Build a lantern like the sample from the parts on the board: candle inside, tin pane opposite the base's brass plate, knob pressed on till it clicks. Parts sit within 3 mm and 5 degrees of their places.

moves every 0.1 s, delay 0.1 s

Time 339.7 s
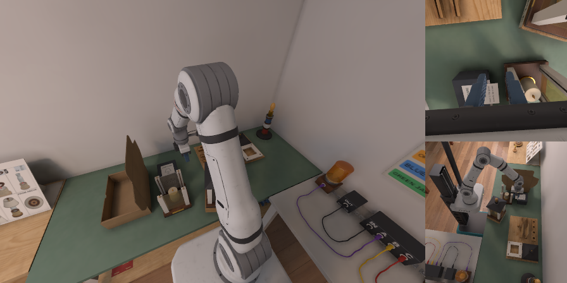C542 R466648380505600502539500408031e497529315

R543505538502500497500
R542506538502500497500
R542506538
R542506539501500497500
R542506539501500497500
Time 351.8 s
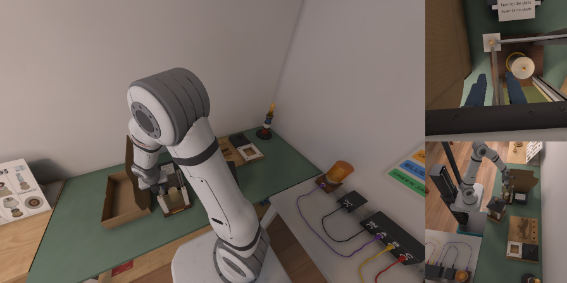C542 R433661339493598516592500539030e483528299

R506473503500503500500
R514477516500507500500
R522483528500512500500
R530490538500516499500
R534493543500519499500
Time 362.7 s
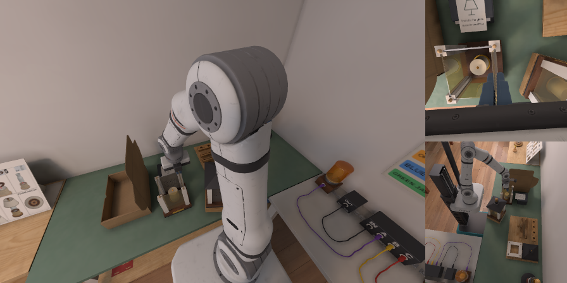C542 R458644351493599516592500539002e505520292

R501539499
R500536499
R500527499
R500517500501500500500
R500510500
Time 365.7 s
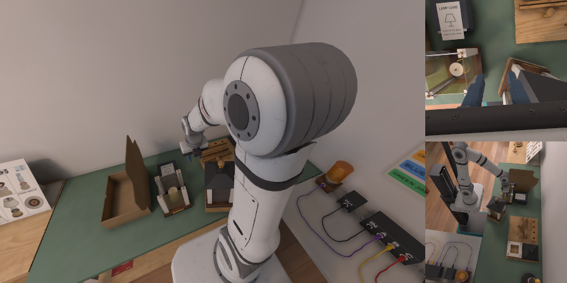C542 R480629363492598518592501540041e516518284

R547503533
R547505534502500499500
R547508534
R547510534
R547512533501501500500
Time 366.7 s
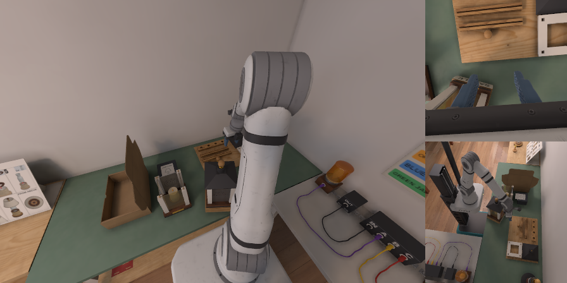C542 R525636395491598520592501539056e524524310

R545519533501500500500
R545520533
R545520532
R544521531501500500500
R543524531
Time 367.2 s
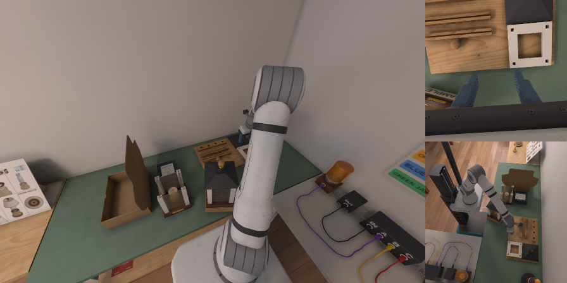C542 R550646413491597521592500539056e535534327

R542526530502501500500
R540528529
R538532527
R536536526
R532541523501500500500
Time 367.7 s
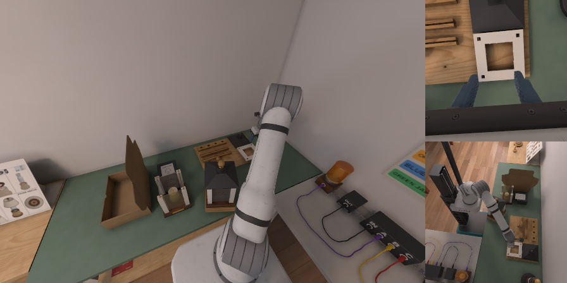C542 R571659428490597523592500539056e548550343

R525543518
R517541512
R508533507
R503521503
hold
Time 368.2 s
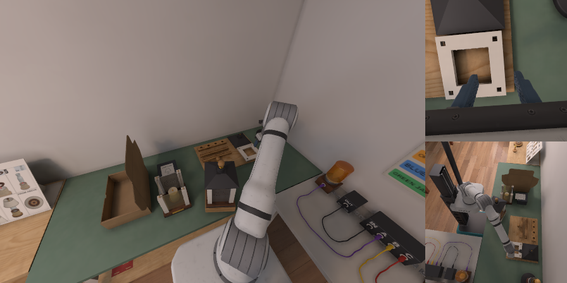C542 R582679436490597523592500539056e556567353

hold
R500499500
R500500500
R499504501
R498511503
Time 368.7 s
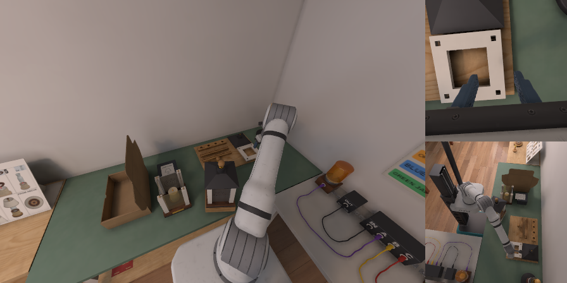C542 R582681436490597524592500539056e557569354

R497519506
R497525507
R497525506
R498520504501500500500
R499514503
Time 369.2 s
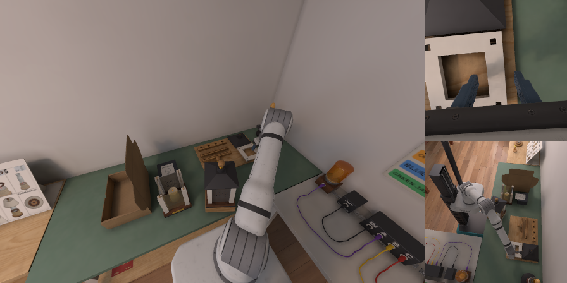C542 R581691438490597523592500539056e557576358

R499511503
R499507502
hold
R500500500
R500500500500500500460
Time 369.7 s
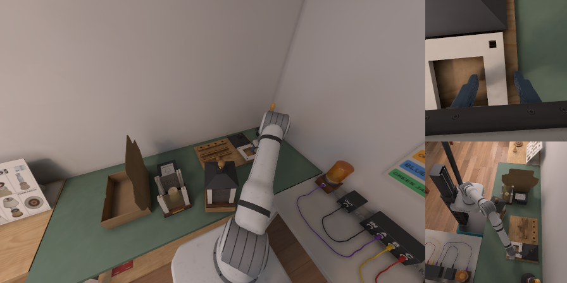C542 R581696440490596524592500539056e557580359

R500500500500500500460
R500500500500500500460
R500499500500500500460
R500500500500500500462
hold
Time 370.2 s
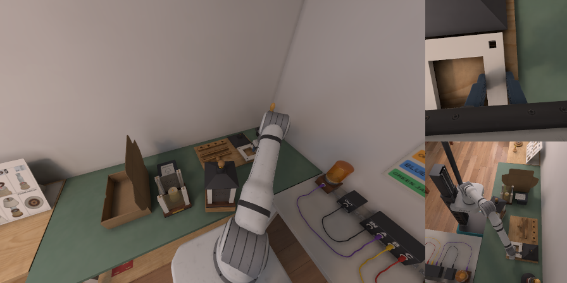C542 R581696440490597524592500539030e557580360

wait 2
R500493499
R500484499
R500472499
R499464499
R497454497
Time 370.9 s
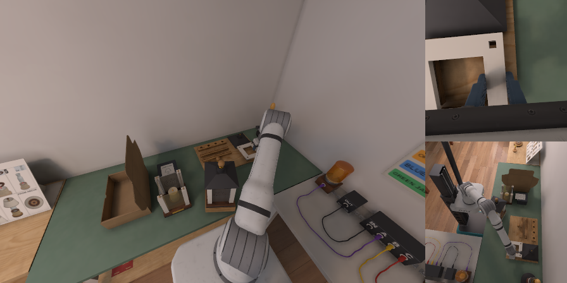C542 R581690439490596524592499539029e557576358

R493447495
R490444492
R487446489
R484448486
R481450484
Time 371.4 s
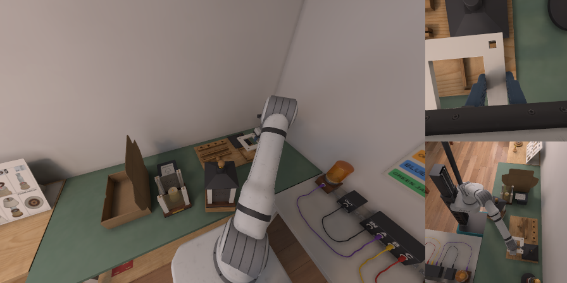C542 R577665436491596525592499539029e551558349

R477452481
R474455478
R471458475
R468461473
R466465472
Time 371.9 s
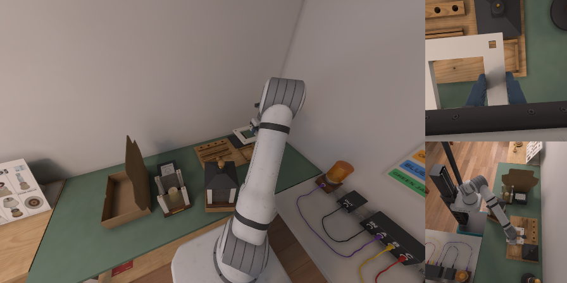C542 R565641426491596525592499539029e542540334

R464469470
R463472468
R461475467
R460478467
R459480466
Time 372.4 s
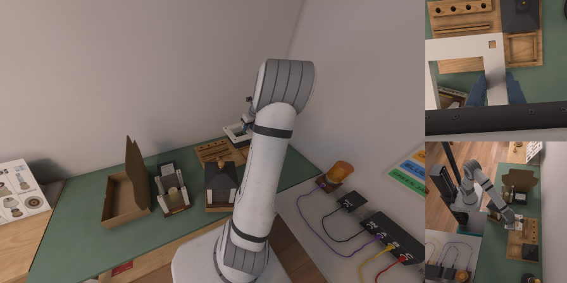C542 R547625411491596525592499539029e531527315

R459482466
R459484465
R458487465
R457489464
R457490464
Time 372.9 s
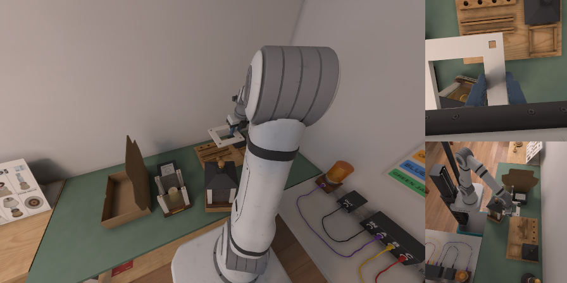C542 R526616393491596525592499539029e522519295

R457491464
R457492464
R457494464
R457497464
R456500464
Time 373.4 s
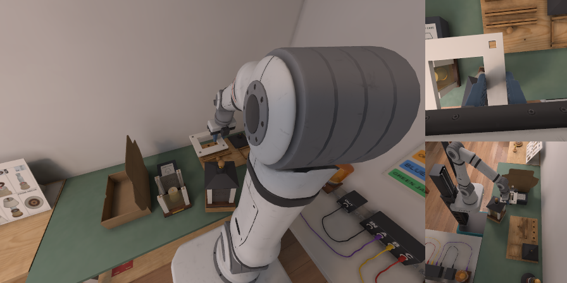C542 R504612375491596525592499538029e520517276

R456503464
R456506465
R457512466
R459517467
R462524469
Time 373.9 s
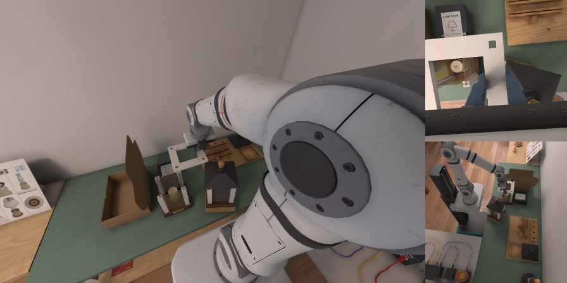C542 R482615357491596525592499538029e524517267

R466530473
R471538477
R476543482
R483548487
R488548491
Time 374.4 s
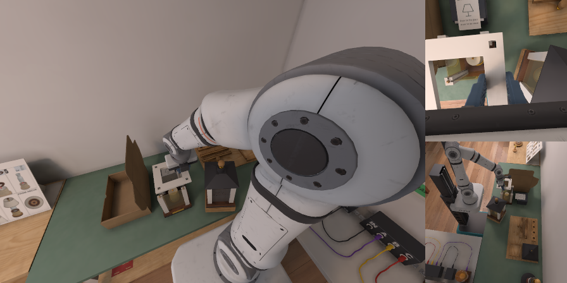C542 R466631344491596525592499539029e521517274

R493540495
R497528498
R499514499
hold
hold
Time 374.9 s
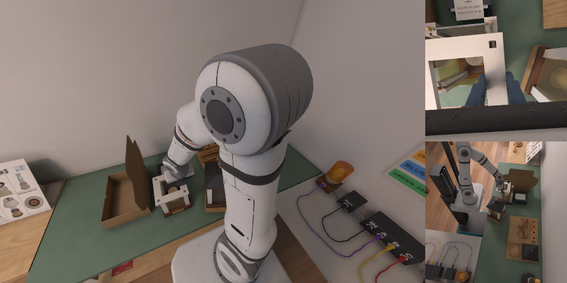C542 R463648341490596525592499539029e509518285

hold
R497500508
R494500516
R491502521
R491503520
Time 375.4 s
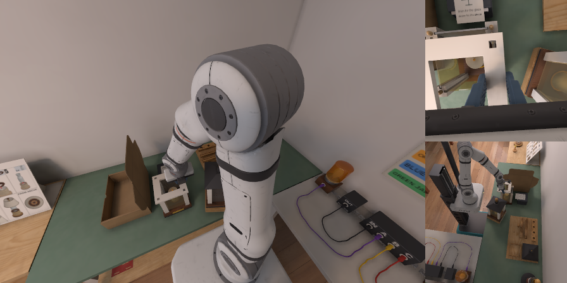C542 R461648344490596524592500539029e507519288

R493505515
R496507509
R499509503
R500509501
R500508500
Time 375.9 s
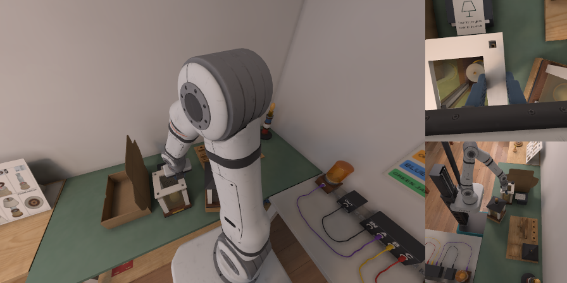C542 R459651350490596524592499539029e502521294

R500507500
R500506499
R500506499
R500506499
R500506500
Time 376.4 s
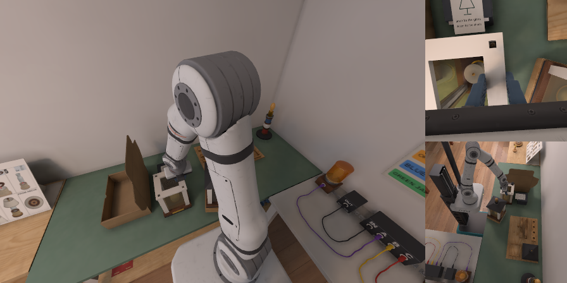C542 R459655351490596525592499539029e500522297

hold
hold
hold
R500501500500500500527
hold
hold
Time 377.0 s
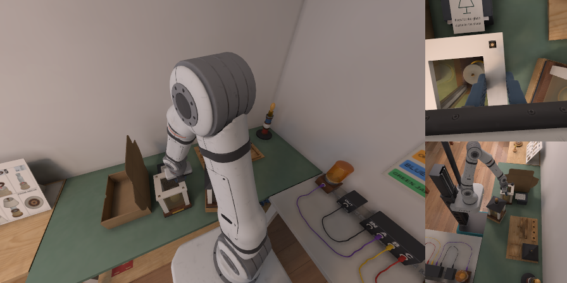C542 R459657351490596525592500539029e499522298

hold
hold
hold
R500498499
R501492498
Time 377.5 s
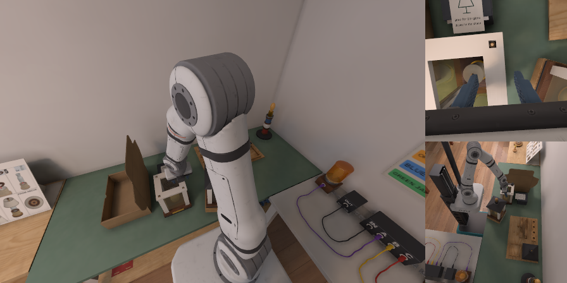C542 R459657351490596525592500539056e499522298

R502484496
R503478494
R503475494
R503470497
R505465502
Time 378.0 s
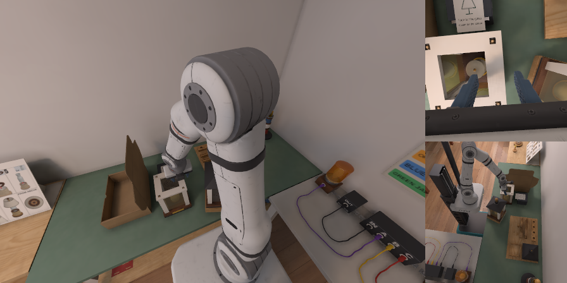C542 R460649348490596525592500539056e505520291

R512464512
R519468522
R526477533
R531484539500501500506
R535492543
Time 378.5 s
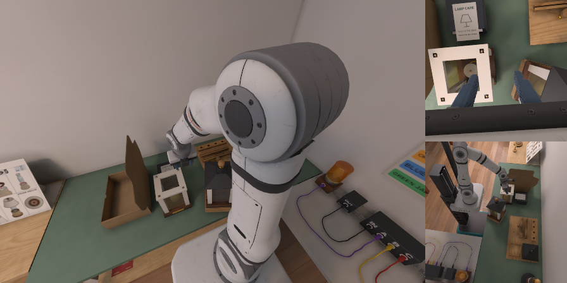C542 R467633356490596525592500539056e515518282

R536497545
R536502546
R536505546
R536507545
R536508545501501499500
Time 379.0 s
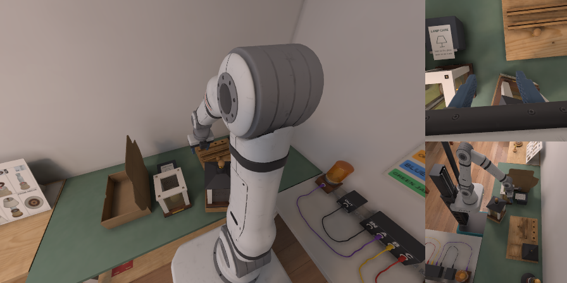C542 R485631379489596524592500538062e514519293

R536510545
R536511545
R536512545
R535513545
R535514544500501500500
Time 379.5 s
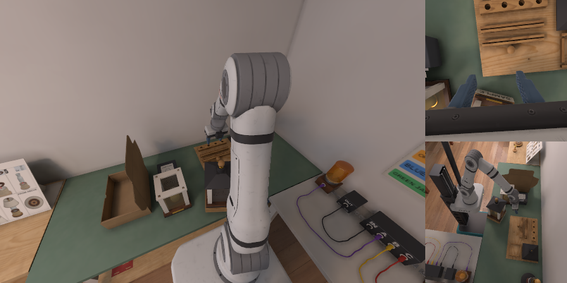C542 R501635399490596524593500538062e516524311

R535515544
R535515544501501499500
R535515544501501499500
R534515543
R535516543
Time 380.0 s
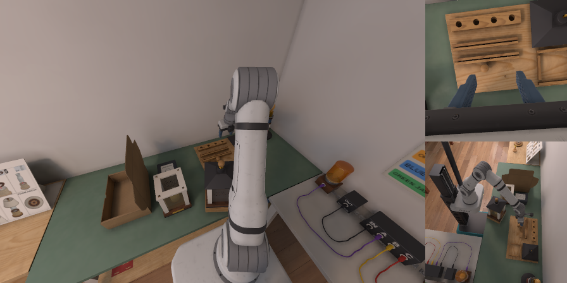C542 R521643423491596525593500537062e523535331

R534517543
R534518543
R533520542501501500500
R533522541
R532524540
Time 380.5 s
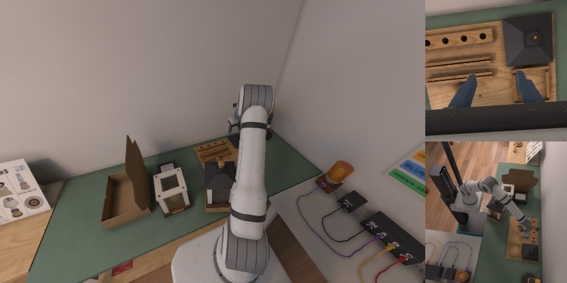C542 R538652445491596525593500536062e531552349

R531527539
R528531536
R524534530
R516531520501501500500
R508524511
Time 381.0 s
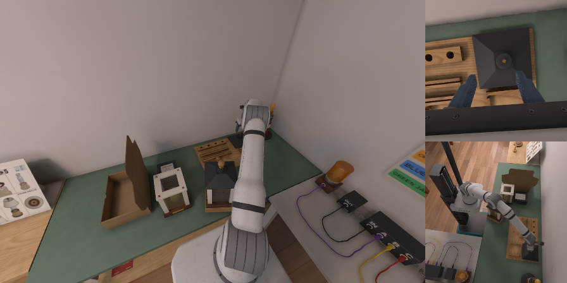C542 R553667464491596525593500536062e540577364

R502512504
hold
R500500500
hold
R500501500
R499507501
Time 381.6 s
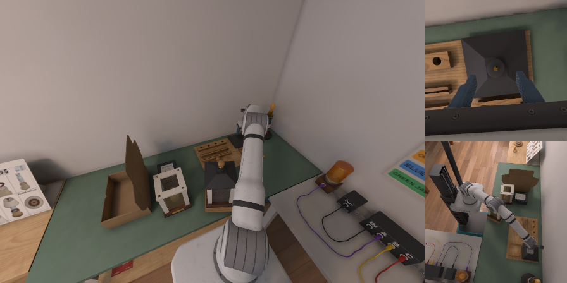C542 R555673467491596525594500535062e541584366

R498514503500500499500
R497521505
R498523506
R499520505
R499515504
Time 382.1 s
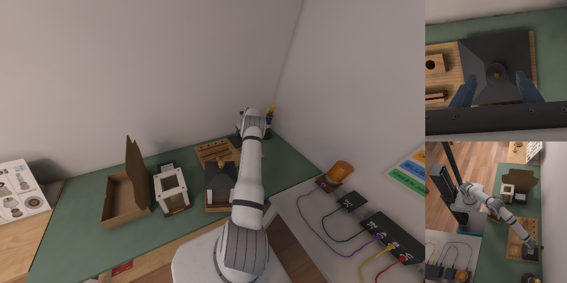C542 R555680468492596525594499535062e541590369

R498511503
R499508502
R500505501
hold
hold
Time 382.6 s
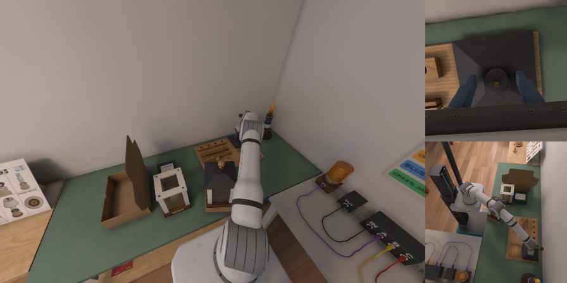C542 R554687470492596525594499535062e540596370

R500500500500500500460
R500500500500500500460
R500500500500500500460
R500499500500500500460
R500499500500500500460
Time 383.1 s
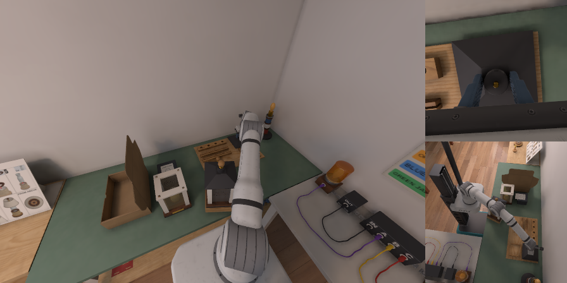C542 R554687470492596525594499535038e540596370

R500500500500500500464
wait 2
R500493499
R500484499
R498472498
R496463495
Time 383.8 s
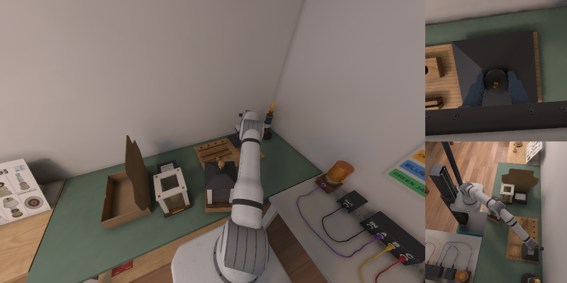C542 R554684470492596525594499535035e540594369

R490456489
R485452482
R479453476
R476457472
R473462468
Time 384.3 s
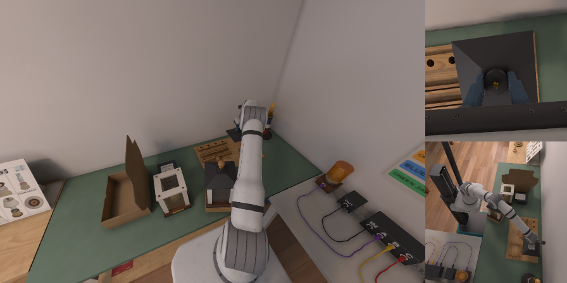C542 R548663463492596526594499535035e537573363

R471466465
R469469463
R468472462
R467474462
R466476461
